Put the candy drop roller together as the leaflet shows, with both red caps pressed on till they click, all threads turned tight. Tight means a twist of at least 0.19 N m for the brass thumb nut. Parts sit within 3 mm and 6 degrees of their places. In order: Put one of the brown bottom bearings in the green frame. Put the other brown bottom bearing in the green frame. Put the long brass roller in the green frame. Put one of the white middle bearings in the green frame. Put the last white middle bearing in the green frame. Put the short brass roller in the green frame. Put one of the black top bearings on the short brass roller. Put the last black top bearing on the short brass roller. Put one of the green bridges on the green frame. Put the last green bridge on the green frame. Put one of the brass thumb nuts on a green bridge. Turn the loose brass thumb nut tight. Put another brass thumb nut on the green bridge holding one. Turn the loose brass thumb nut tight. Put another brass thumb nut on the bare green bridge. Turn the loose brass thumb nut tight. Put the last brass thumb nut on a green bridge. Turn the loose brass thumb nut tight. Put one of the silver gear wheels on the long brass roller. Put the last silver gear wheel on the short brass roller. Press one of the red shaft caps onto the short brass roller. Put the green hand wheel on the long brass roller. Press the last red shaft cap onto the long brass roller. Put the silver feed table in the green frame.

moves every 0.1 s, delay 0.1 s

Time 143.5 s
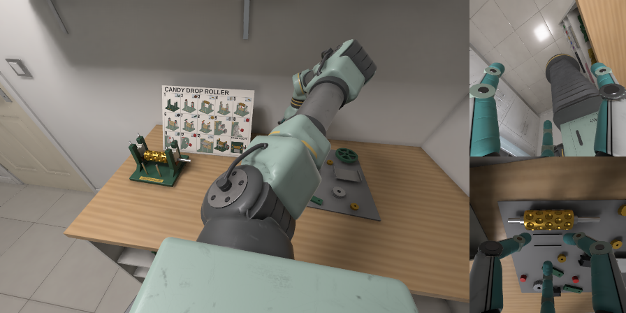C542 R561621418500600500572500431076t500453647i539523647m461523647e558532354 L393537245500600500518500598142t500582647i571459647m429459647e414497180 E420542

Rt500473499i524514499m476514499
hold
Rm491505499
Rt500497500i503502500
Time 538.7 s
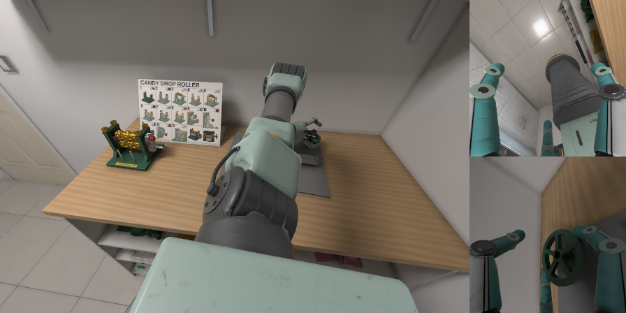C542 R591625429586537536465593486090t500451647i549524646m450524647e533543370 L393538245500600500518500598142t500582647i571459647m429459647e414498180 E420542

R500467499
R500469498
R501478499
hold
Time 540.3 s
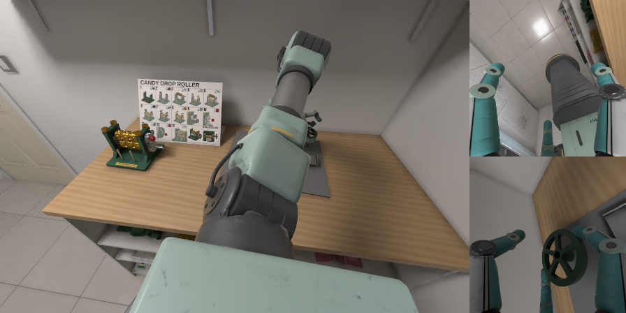C542 R582615423579554529445583495090t500451647i549523646m450524647e539528364 L393538245500600500518500598142t500582647i571459647m429459647e414497180 E420542

R410475465508514543500e525455465
R406464463507512542500e525456462
R409456462505509538500e523460461
R420454463503506532500e520466463
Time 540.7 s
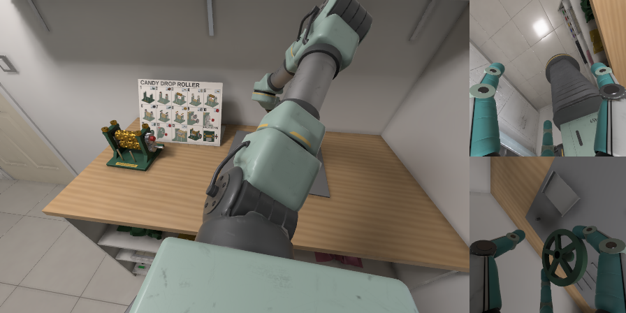C542 R553608413551582525414550512090t500451647i549523646m450523647e547513354 L393538245500600500518500598142t500582647i571459647m429459647e414498180 E420542

R436458467502504526500e516473468
R455468474501502518500
R474479483501501511500
hold
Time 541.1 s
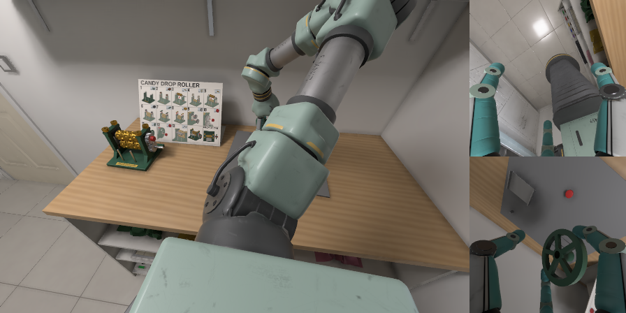C542 R532596403529592526405525517090t500451647i549523646m450523646e552503343 L393538245500600500518500598142t500582647i571459647m429459647e414498181 E420542

hold
hold
hold
hold
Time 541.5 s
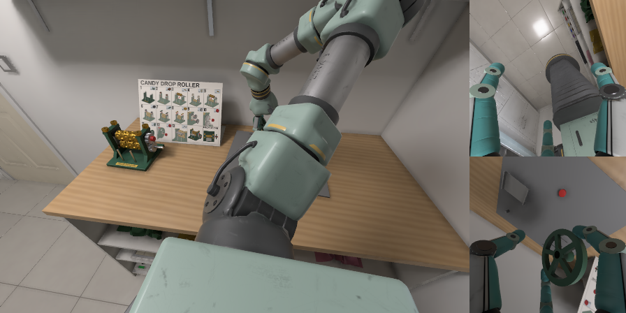C542 R530595402526593526404522518090t500451647i549523646m450523646e553502341 L393538246500600500518500598142t500582647i571459647m429459647e414498180 E420542

hold
hold
R499498499500500501500
R490498502500499502500e493500506
R472498507500498505500e484500512
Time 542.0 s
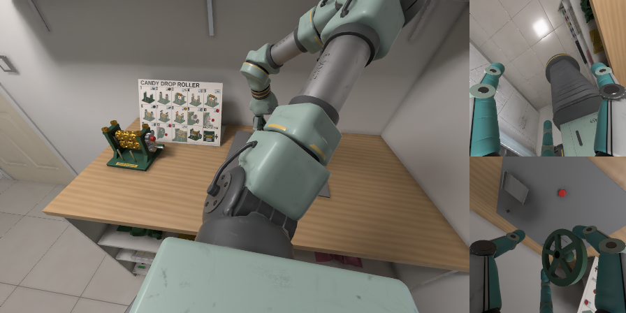C542 R530595402526593526404522518090t500451647i549523646m450523646e554502341 L393538245500600500518500598142t500582647i571459647m429459647e414498180 E420542

R448499513499496509500e473500520
R423502516498494514500e463502528
R402505515497493519500e455506533
R386509511496493523500e449511536
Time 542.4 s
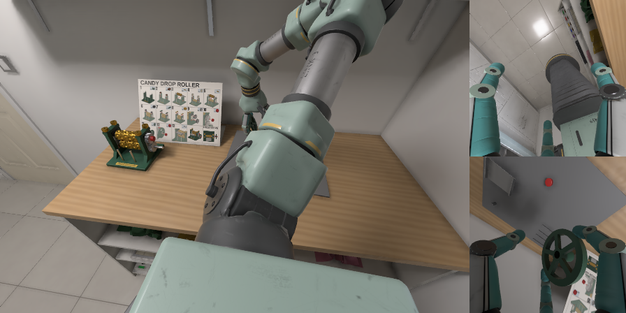C542 R516595405518595526402514514090t500451647i549523646m450523646e547502346 L393538245500600500518500598142t500582647i571459647m429459647e414498181 E420542

R377513505494494526500e447518537
R374516498492496528500e448525537
R380516493490499529500e452530534
R393515490489501528500e459532530
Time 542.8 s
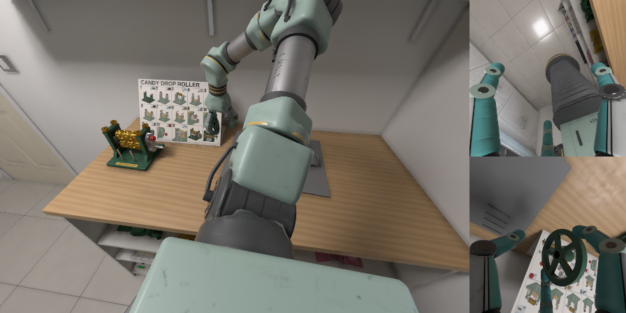C542 R478599408491598520401490507090t500451647i549523646m450523646e530506357 L393538245500600500518500598142t500582647i571459647m429459647e415497180 E420542

R411513490490503526500e467531524
R431509491491504521500e476528519
R453505493494504516500e484522513
R473501495496502510500e491515508
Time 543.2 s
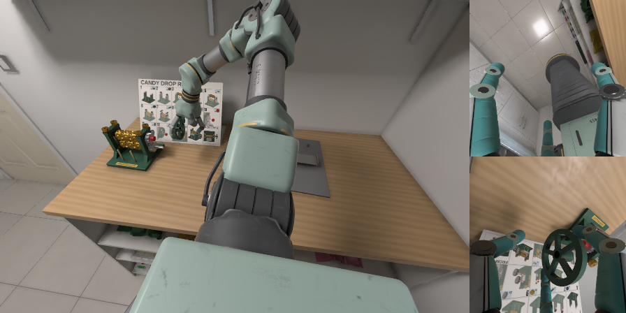C542 R446605404465593509407464512090t500451647i549523646m450523646e519515365 L394538245500600500518500598142t500582647i571459647m429459647e415497180 E420542

hold
R497498498
hold
hold
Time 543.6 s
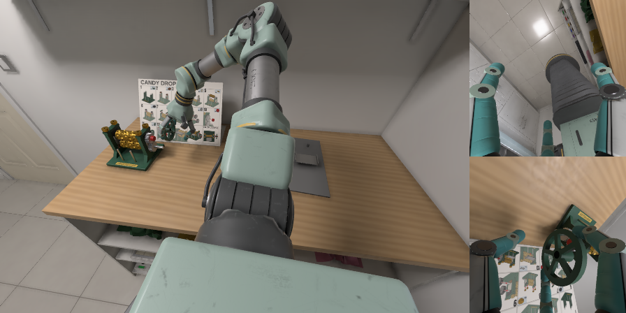C542 R438605403458590506411457516090t500451647i549523646m450523646e517518367 L394538245500600500518500598142t500582647i571459647m429459647e415497180 E420542

R501506499
R501516499
R502531499
R502541499
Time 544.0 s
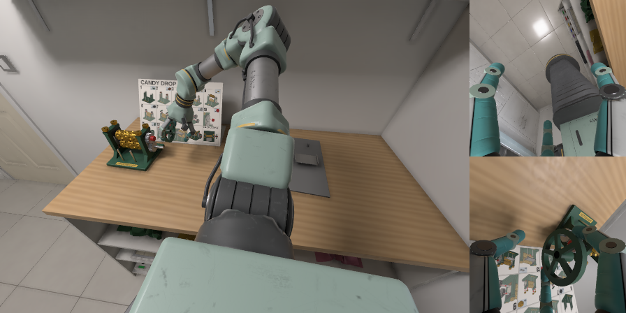C542 R438608404457590506411457515090t500451647i549523646m450523646e516519367 L394538245500600500518500598142t500582647i571459647m429459647e415497180 E420542

R502547498
R501548498
R501540498
R501531498
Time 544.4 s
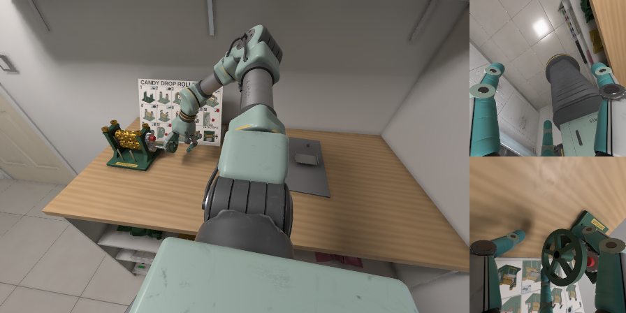C542 R438623404457590506411457515090t500451647i549523646m450523646e514527370 L394538245500600500518500598142t500582647i571459647m429459647e415497180 E420542

R502517499
hold
R502500499
hold
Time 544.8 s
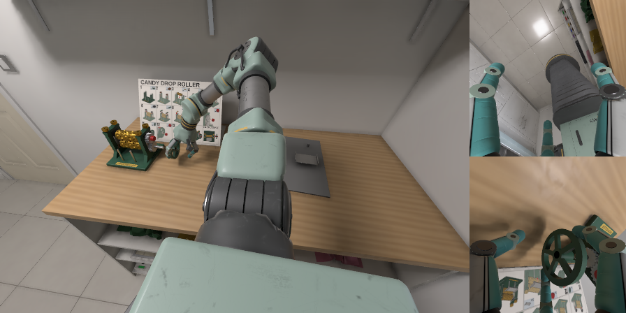C542 R438630404457590506411457515090t500451647i549523646m450523646e512533372 L394538245500600500518500598142t500582647i571459647m429459647e415497180 E420542

R501498498
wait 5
R502497498
hold
hold
hold
R496497499500501501500
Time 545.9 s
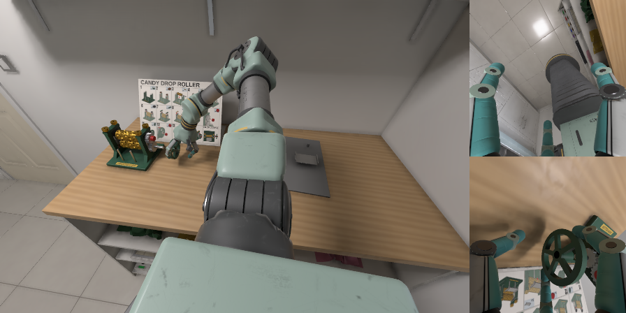C542 R438630403457590506411457515090t500451647i549523646m450523646e512533372 L394538245500600500518500598142t500582647i571459647m429459647e415497180 E420542

R491496499
R487497499
R487497499e494511503
R491498499e497510502
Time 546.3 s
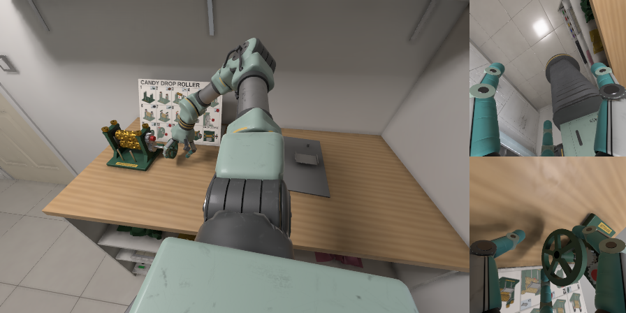C542 R435630404457590506411456516090t500451647i549523646m450523646e511534372 L394538245500600500518500598142t500582647i571459647m429459647e415497180 E420542

hold
R500497499501500501500
hold
R502497499
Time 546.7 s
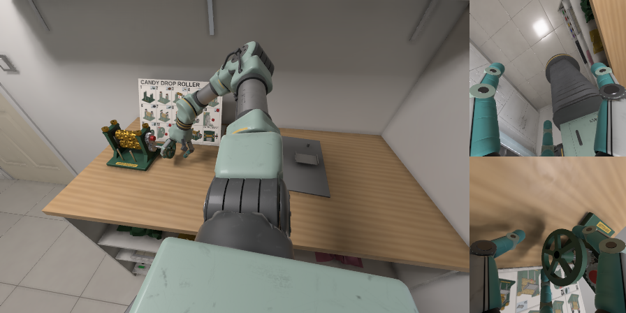C542 R434630404457590507412456516090t500451647i549523646m450523646e510535373 L394538245500600500518500598142t500582647i571459647m429459647e415497180 E420542

hold
hold
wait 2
R500497499
R498497499500500500500
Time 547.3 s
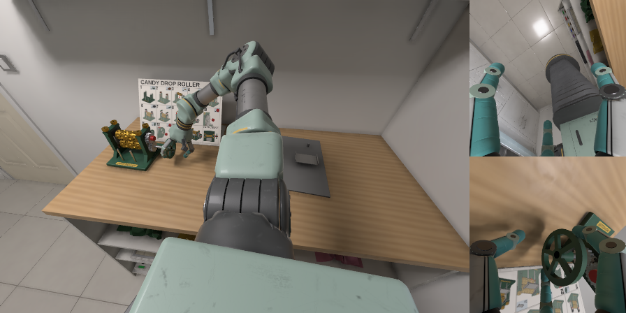C542 R434630404456590507412456516090t500451647i549523646m450523646e511535373 L394537245500600500518500598142t500582647i571459647m429459647e415497180 E420542

R497498499
R496499500
R496498500
R496498500
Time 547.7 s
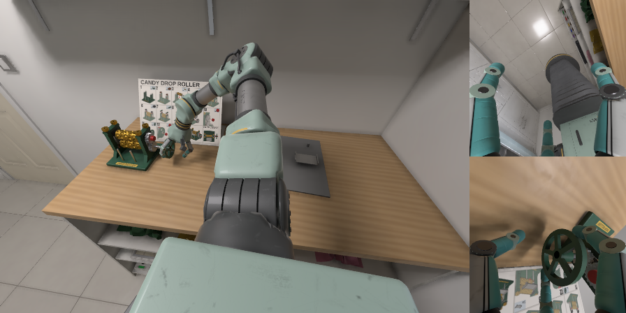C542 R432630404457590507412456516090t500451647i549523646m450523646e510536373 L394538245500600500518500598142t500582647i571459647m429459647e415497180 E420542

hold
R500497499500500500500
hold
hold
R501498498
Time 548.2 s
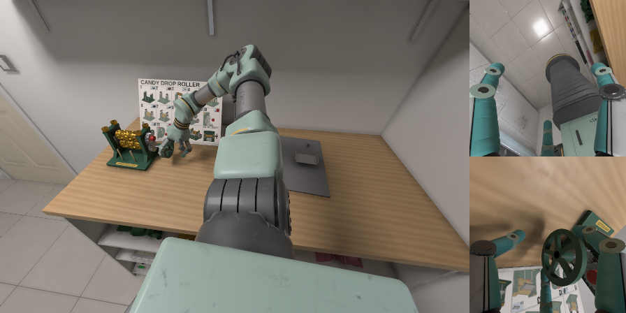C542 R431630405457590507412456516090t500451647i549523646m450523646e509537373 L394537245500600500518500598142t500582647i571459647m429459647e415497180 E420542

hold
hold
hold
hold
R496497499
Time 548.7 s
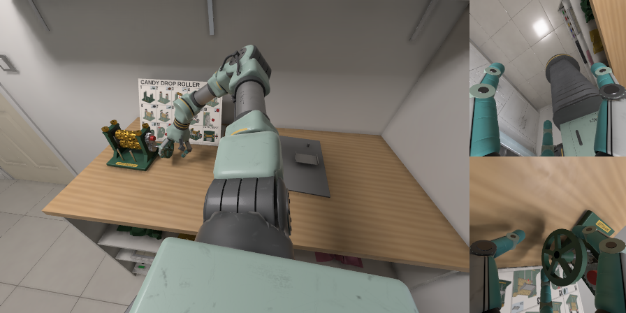C542 R431630405457590507412456516090t500451647i549523646m450523646e509537373 L394537245500600500518500598142t500582647i571459647m429459647e415497180 E420542

R491497500
R486497501
R485498501
R485497502
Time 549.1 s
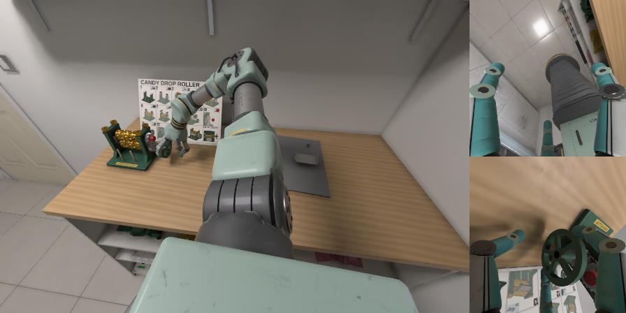C542 R428630405457590507411456516090t500451647i549523646m450523646e507539374 L394537245500600500518500598142t500582647i571459647m429459647e415497180 E420542

R487497501
R489497500
R492497499
hold
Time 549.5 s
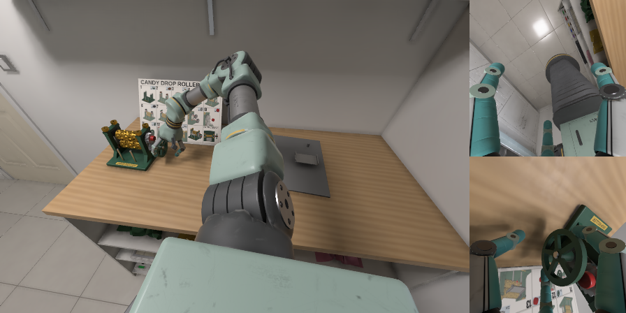C542 R423630406457590507411456516090t500451647i549523646m450523646e504541374 L394538245500600500518500598142t500582647i571459647m429459647e415497180 E420542

hold
R501497498
hold
Ri486498500
hold
Rt500499500i489497500m512497500
Rt500493501i497502501m504502501
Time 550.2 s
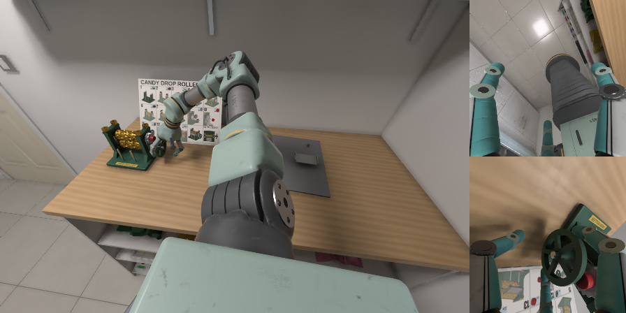C542 R422630406457590507412456516089t500451647i549522646m450523646e502541374 L394537245500600500518500598142t500582647i571459647m429459647e415497180 E420542

Rt500486500i506507500m495507500
Rt500485500i509509500m492509500
Ri508509499m492509499
Ri504506500m496506500
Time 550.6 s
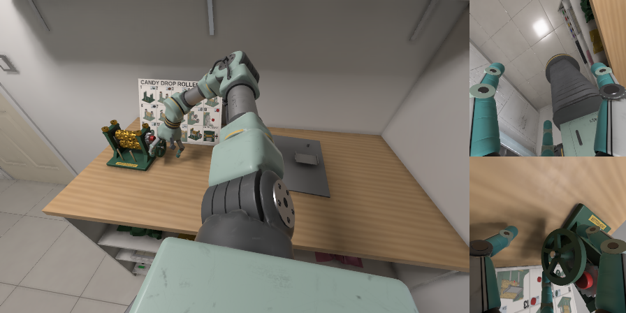C542 R422630406457590507412456516110t500437647i556529647m445529647e502541374 L394537245500600500518500598142t500582647i571459647m429459647e415497180 E420542

Rm499503500
Ri499501500
hold
hold
R506497498e505505501
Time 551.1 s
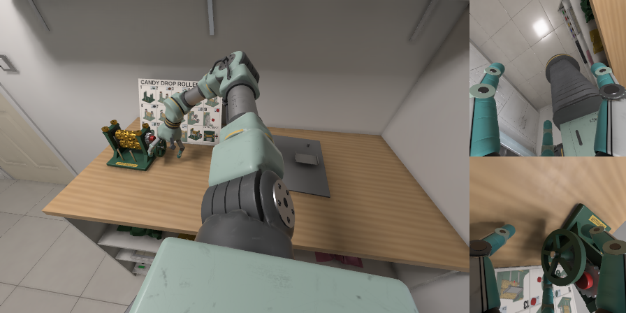C542 R422630406457590507412456516116t500434647i557533647m442533647e502541374 L394538245500600500518500598142t500582647i571459647m429459647e415497180 E420542

R514497497
R521494495
R524489494
R521477494
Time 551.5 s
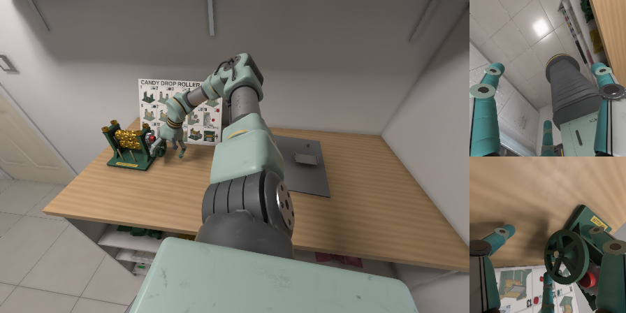C542 R425630406457590507412456516116t500434647i557533647m442533647e506542374 L394538245500600500518500598142t500582647i571459647m429459647e415497180 E420542

R515464495
R510452496
R507446497
R506443498
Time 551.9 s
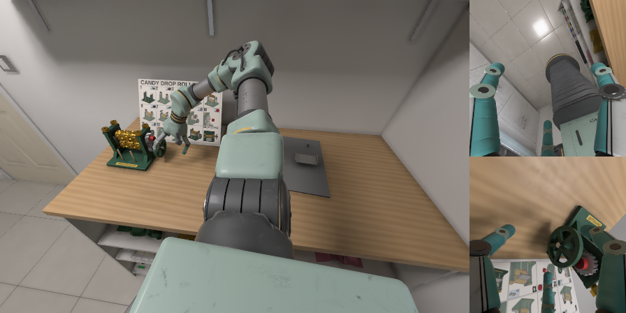C542 R430621405456590507412456516116t500434647i557533647m442533647e511533372 L394538245500600500518500598142t500582647i571459647m429459647e415497180 E420542

R506443498
R505448498
R505456498
R503469498
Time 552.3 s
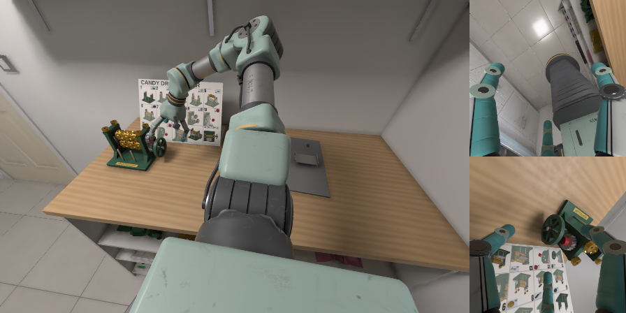C542 R431604405457590507412456516116t500434647i557533647m442533647e514522369 L394538245500600500518500598142t500582647i571459647m429459647e415497180 E420542

R502481498
hold
hold
hold
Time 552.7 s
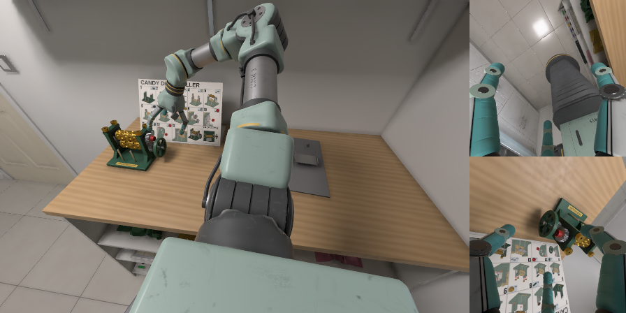C542 R432596404457590507412456516116t500434647i557533647m442533647e515518367 L394538245500600500518500598142t500582647i571459647m429459647e415497180 E420542

R501496499t500504500i496498500m503498500
R502494499t500512500i490494500m510494500
R501493499i490494500m510494500
Ri490494500m510494500
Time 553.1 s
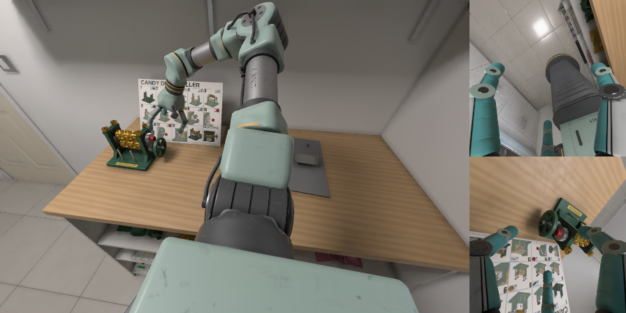C542 R432595404457590507412456516102t500442647i551530647m448530647e515517367 L394538245500600500518500598142t500582647i571459647m429459647e415497180 E420542

R501497498t500504500i490494500m510494500
Rt500503500i490494500m510494500
Rt500505500i490494500m510494500
Rt500507500i490494500m510494500
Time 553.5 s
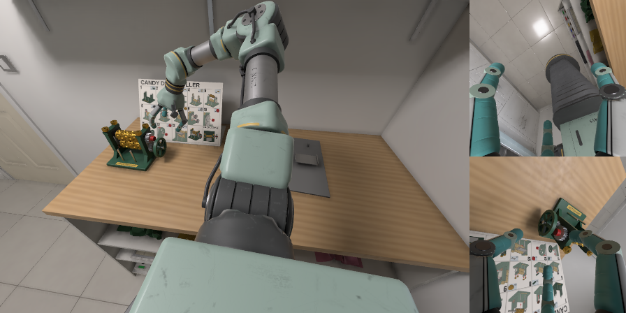C542 R432595404457590507412456516080t500448647i539523647m460523647e515517367 L394538245500600500518500598142t500582647i571459647m429459647e415497180 E420542

Rt500510500i490494500m510494500
Rt500512500i490494500m511494500
Rt500512500i490494500m511494500
R503500498500500499500t500513500i496497500m505497500
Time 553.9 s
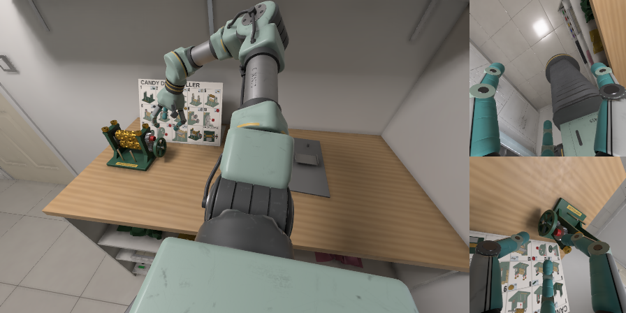C542 R432595404457590507412456516054t500460647i528516647m472516647e515517367 L394538245500600500518500598142t500582647i571459647m429459647e415497180 E420542

R510509496500499495500t500512500i496498500m504497500e496504502
R523524492499498487500t500505499i493496498m507496498e492504503
R541542487498497478500t500504500i498499500m502499500e487504503
R561556482497496468500t500506498i495497498m506497498e481503503
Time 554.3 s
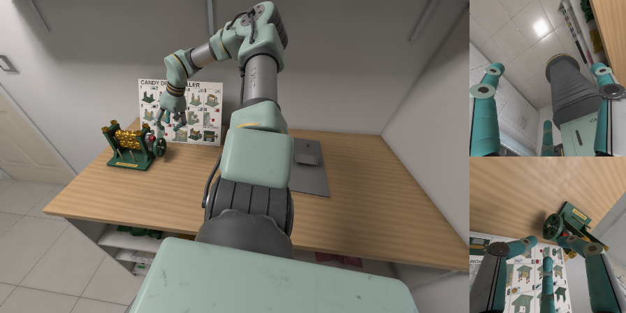C542 R436599403463593506408463515035t500472647i521512646m479512646e515517367 L394538245500600500518500598142t500582647i571459647m429459647e415497180 E420542

R582564478496494459500t500502500i502501501m498501501e476503503
R602563476496494452500e472504503
R617553475496493447500e469505503
R626538475496494445500e468507503
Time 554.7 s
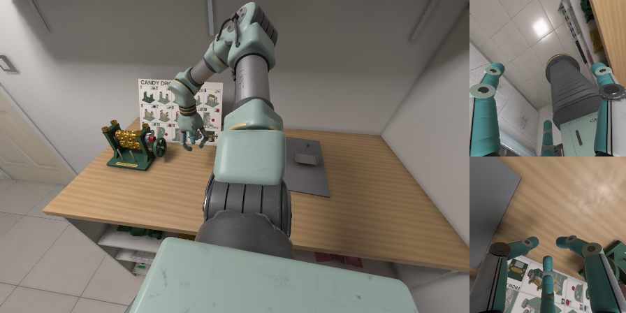C542 R463620397507600501401506510034t500474646i521512646m478512647e509518367 L394538245500600500518500598142t500582647i571459647m429459647e415497180 E420542

R627520477497494445500e467509503
R620502480497494447500e468511503
R607489484498494451500e470513503
R589480487498494458500e475514503
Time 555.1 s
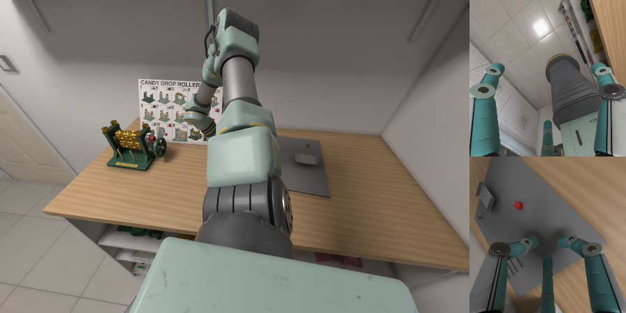C542 R504627390561579500421561502036t500474646i522513647m478513647e500519368 L394538245500600500518500598142t500582647i571459647m429459647e415497180 E420542

R568478491499495466500e479512502
R547481493500496476500e484509501
R527487496500498486500e489507501
R513493497500499493500e494505501
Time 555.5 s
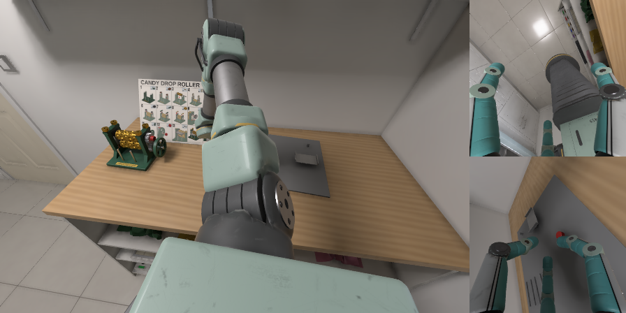C542 R527619388586550504450586498036t500474646i522513647m478513647e492523369 L394538245500600500518500598142t500582647i571459647m429459647e415497180 E420542

hold
hold
hold
hold
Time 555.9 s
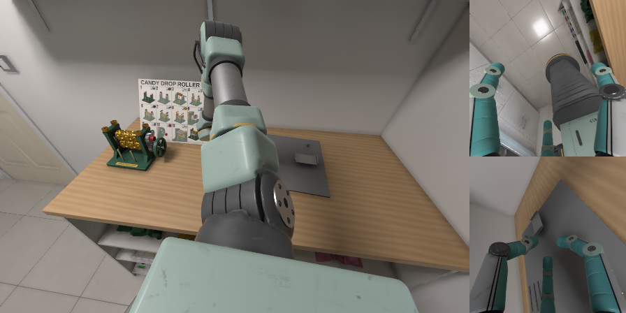C542 R528619388587548504452588497036t500474646i522513647m478513647e492523369 L394538245500600500518500598142t500582647i571459647m429459647e415497180 E420542

hold
hold
R500499499
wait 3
R501511499
R501524499
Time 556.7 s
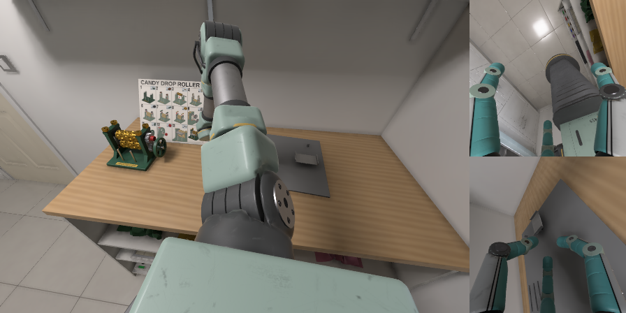C542 R528619388587548504452588497036t500474646i522513647m478513647e492523369 L394538245500600500518500598142t500582647i571459647m429459647e415497180 E420542

R501534499
R502535499
R502524499
R501513498
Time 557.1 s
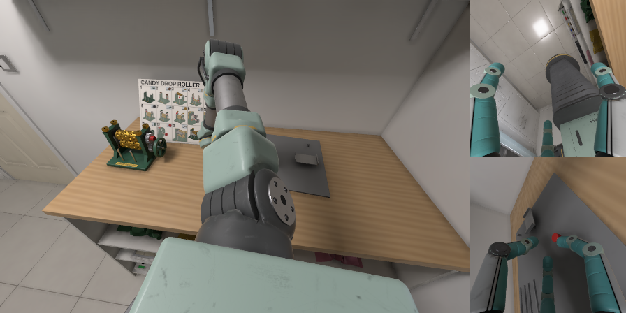C542 R528630388588548504452588497036t500474646i522513647m478513647e493532372 L394538245500600500518500598142t500582647i571459647m429459647e415497180 E420542

R501503498
hold
hold
R501498499
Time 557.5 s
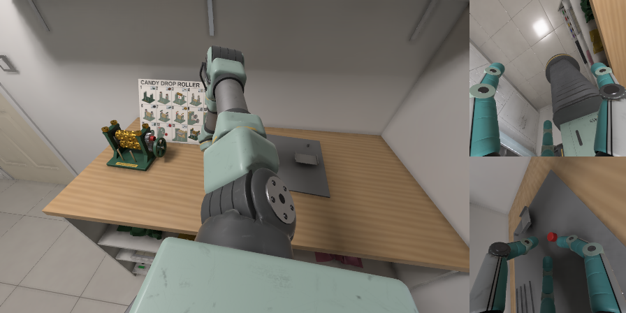C542 R528632388588548504452588498036t500474646i522513647m478513647e493536373 L394538245500600500518500598142t500582647i571459647m429459647e415497180 E420542

hold
hold
hold
hold
R511501499
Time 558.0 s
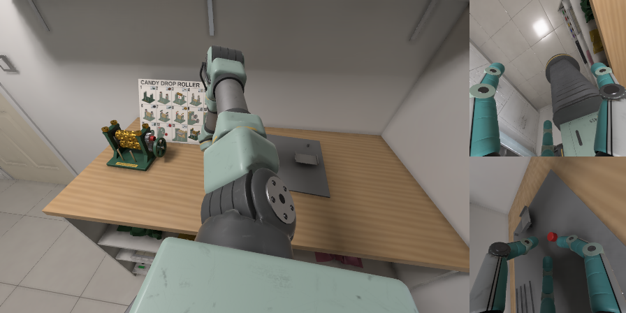C542 R528632388587548504452588497036t500474646i522513647m478513647e493536372 L394538245500600500518500598142t500582647i571459647m429459647e415497180 E420542

R522504501
R531508501
R532510502
R528513501
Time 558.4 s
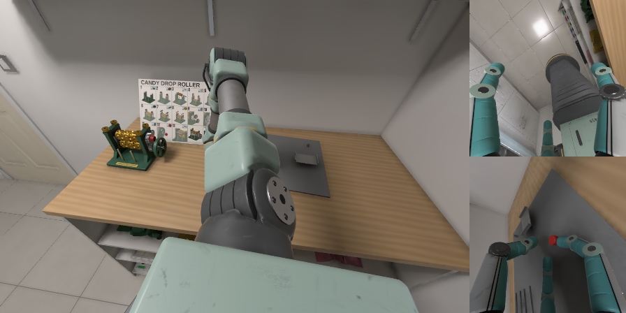C542 R533633388587548504452588497036t500474646i522513647m478513647e496537373 L394538245500600500518500598142t500582647i571459647m429459647e415497180 E420542

R521514500501500500500t500504500i496498500m504498500
R513511499t500511500i491495500m509495500
R507507499t500503499i495497498m505497498
R503503499t500502500i497499500m503498500
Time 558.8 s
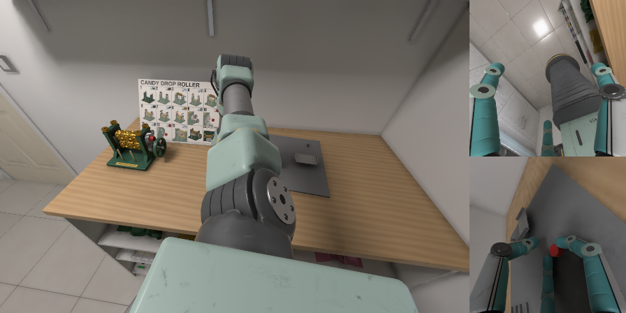C542 R540638389588548504452588498024t500480647i518510647m482510647e500541374 L394538245500600500518500598142t500582647i571459647m429459647e414497180 E420542

Rt500501500i498499499m502499499
Rt500506499i493497498m507497498
Rt500509497i488494495m512495495
Rt500509496i487494494m514494494
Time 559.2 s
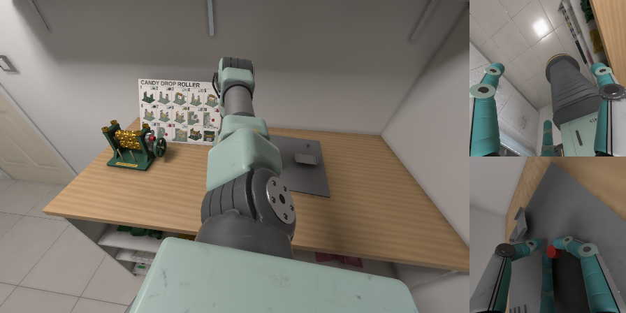C542 R541639389588548504452588498021t500482646i517508646m483508647e500542374 L394538245500600500518500598142t500582647i571459647m429459647e415497180 E420542

Ri487495494m513495494
hold
hold
hold
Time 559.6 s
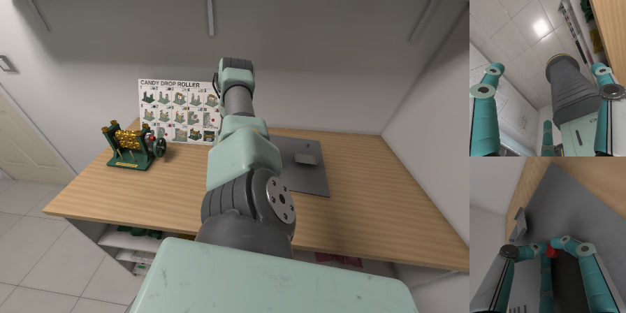C542 R541639389587548504452588498012t500491642i516504646m484504646e500542374 L394538245500600500518500598142t500582647i571459647m429459647e415497180 E420542

R501494498
R501489499
R501483499
R501478499
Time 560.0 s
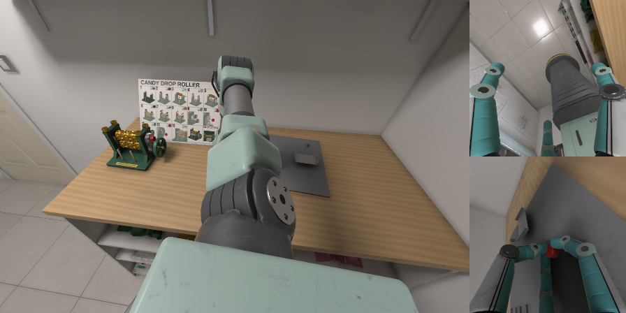C542 R541638389587548504452588498012t500491642i516504646m484504646e500541374 L394538245500600500518500598142t500582647i571459647m429459647e415497180 E420542

R501469498
R501462498
R501461498
R501466499
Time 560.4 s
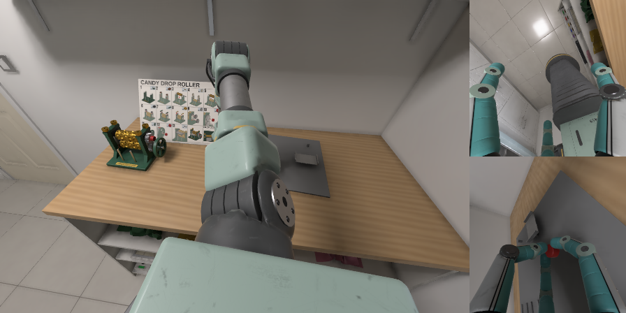C542 R541628389587548504452587498012t500491642i516504646m484504646e497532372 L394538245500600500518500598142t500582647i571459647m429459647e415497180 E420542

R501478499
R501488499
hold
hold
